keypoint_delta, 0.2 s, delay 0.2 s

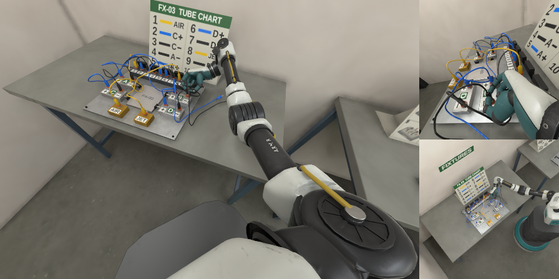R -72 420 527, -43 60 -68, -84 2 55, 2, tips 17 35 107, 18 58 108, 7 45 63, -10 43 56, -22 42 51. Base. Head -27 48. Camera 486, 6 84 55, 100 -8 0

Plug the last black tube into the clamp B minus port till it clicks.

R501503500495500503503499498t501508496i501493496m500500500r500500500l501500500
